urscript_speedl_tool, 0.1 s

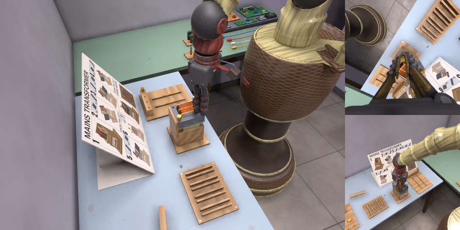R 69 498 493, -1 100 1, -55 1 -84, 13. Base. Camera 680, -4 73 68, 100 6 0

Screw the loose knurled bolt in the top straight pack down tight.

speedl(in_tool([0.000, 0.000, 0.000, 0.02, 0.01, 2.00]), a=5)
rq_move(254)
set_base([0.000, 0.000, 0.00])
